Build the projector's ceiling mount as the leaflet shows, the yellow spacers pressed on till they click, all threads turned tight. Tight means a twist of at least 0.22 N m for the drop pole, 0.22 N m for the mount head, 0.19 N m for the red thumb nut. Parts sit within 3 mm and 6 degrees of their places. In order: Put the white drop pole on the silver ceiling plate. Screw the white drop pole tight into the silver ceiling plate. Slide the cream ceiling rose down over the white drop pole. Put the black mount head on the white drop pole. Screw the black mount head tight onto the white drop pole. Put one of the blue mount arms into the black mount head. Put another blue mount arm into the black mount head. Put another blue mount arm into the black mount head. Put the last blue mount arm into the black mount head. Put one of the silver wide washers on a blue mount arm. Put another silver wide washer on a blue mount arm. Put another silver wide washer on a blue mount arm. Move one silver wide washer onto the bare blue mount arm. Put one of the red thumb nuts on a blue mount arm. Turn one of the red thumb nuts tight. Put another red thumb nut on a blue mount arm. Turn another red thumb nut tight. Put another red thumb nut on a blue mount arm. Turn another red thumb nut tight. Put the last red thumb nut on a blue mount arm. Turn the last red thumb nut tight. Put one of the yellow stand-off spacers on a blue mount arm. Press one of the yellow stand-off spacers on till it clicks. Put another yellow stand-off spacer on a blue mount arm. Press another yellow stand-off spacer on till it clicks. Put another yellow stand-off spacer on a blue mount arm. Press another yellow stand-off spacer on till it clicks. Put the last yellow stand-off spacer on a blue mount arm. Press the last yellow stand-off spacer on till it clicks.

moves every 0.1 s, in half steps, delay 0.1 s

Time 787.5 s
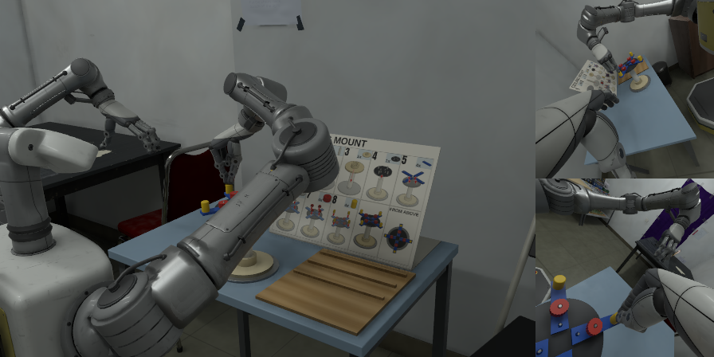C518 R471601564499600501408499539000t517543634i518553635m507548571r489545563e515563473 L398594607500600500407500537104t506535618i525364618m507363618r488362614e315578570

Rt506540478m500501498r500501498
Rt506540477m500501498
Rt506540477
Rt506540477
R506522499t506540478
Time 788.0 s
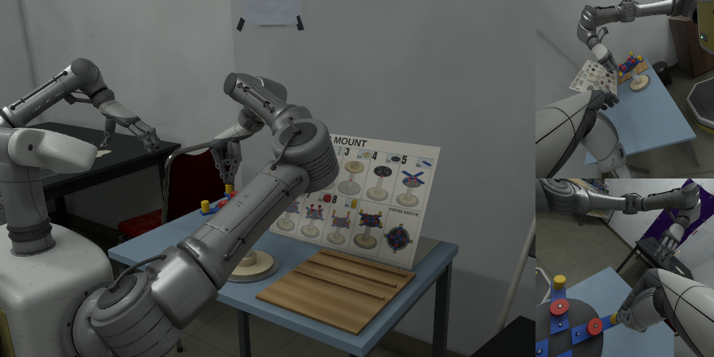C518 R471601564499600501408499539000t517543634i518553635m507548568r489546560e515563473 L398594607500600500407500537104t506535618i525364618m507363618r488362614e315578570

R506506497t506540478e496496502
R509484491t505539478
R521464468t502524488i505476487m500499503r500499502
R536448437t497492499i500508499m500499506r500499506
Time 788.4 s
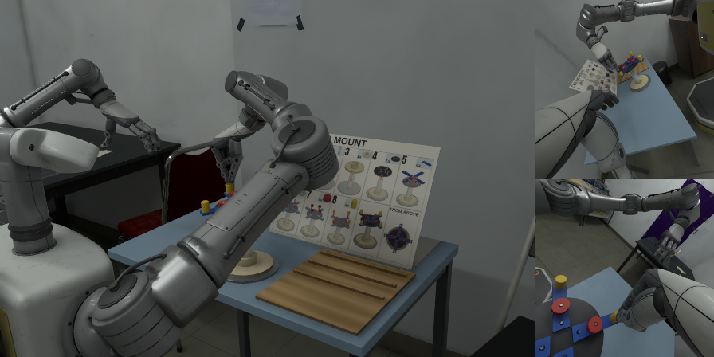C518 R472600564499600500408500539000t518544634i518554635m507548568r489546560e515562473 L398594608500600499407500537104t506535618i525364618m507363618r488362614e315578570

R550448406t495472500i498530501m500497509r500496508e543474423
R560456391t495470501i498534501m500499508r500498508e548478406
R564464385e549488400
R566466383m500501503e545494398
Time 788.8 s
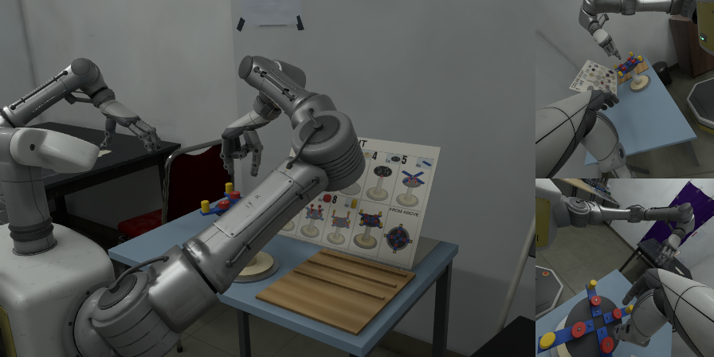C518 R483590545500600501408500539031t513518634i516584636m507546578r489543570e523557457 L398593607500600500407500537104t506535618i525364618m507363618r488362614e315578570

R568466384e539498399
R566464383e531500400
R564466389e524504408
R557470399e517504419
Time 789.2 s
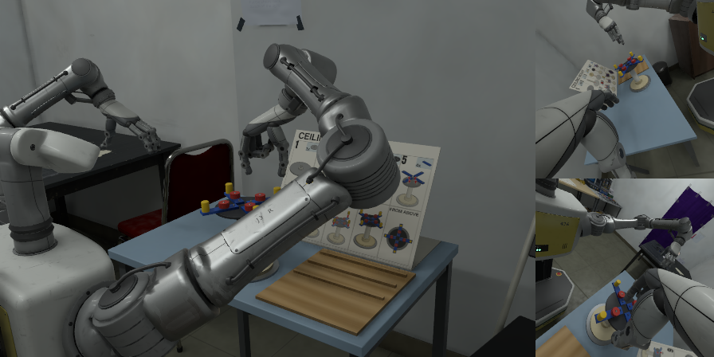C518 R497583521500600501408499539038t512513634i516588636m507547580r489543571e531556434 L398594608500600499407500537104t506535618i525364618m507363618r488362614e315578570

R543478421
R531484446
R515490471
R505496488
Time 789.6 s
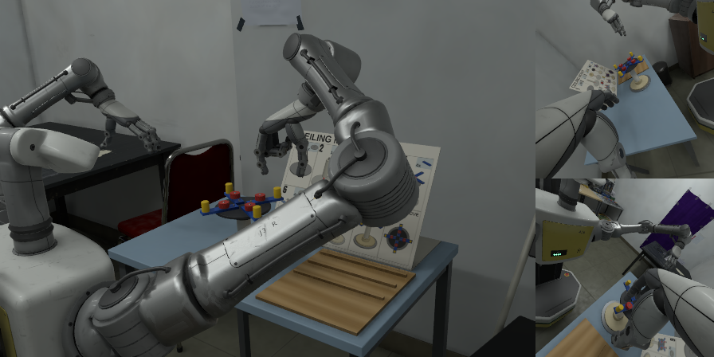C518 R505579507500600501408500539039t512513634i516588636m507547580r489543571e534557420 L398594608500600500407500537104t506535618i525364618m507363618r488362614e315578570

hold
hold
hold
hold
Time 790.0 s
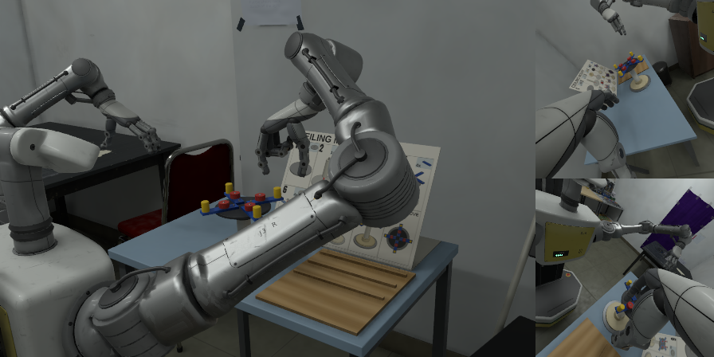C518 R505579507500600500408500539039t512513634i516588636m507547580r489543571e534557419 L398594608500600500407500537104t506535618i525364618m507363618r488362614e315578570

hold
hold
hold
hold
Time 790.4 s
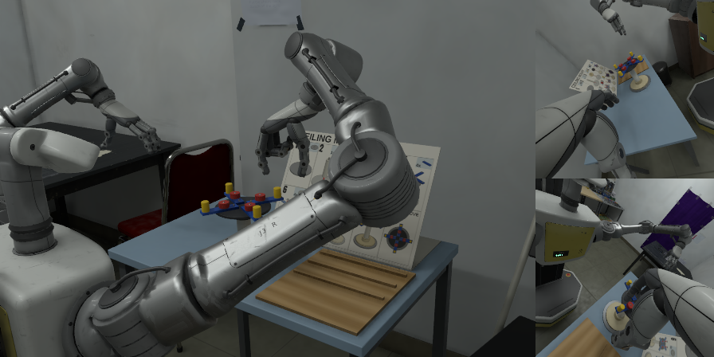C518 R505579507500600500408500539039t512513634i516588636m507547580r489543571e534557419 L398594608500600500407500537104t506535618i525364618m507363618r488362614e315578570

hold
hold
hold
hold
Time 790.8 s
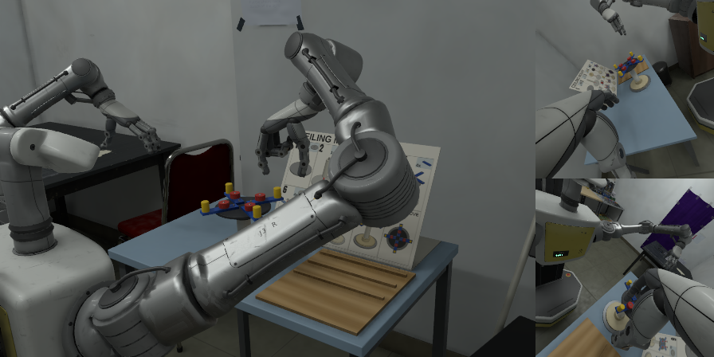C518 R505579507500600500408500539039t512513634i516588636m507547580r489543571e534557419 L398594608500600500407500537104t506535618i525364618m507363618r488362614e315578570

done
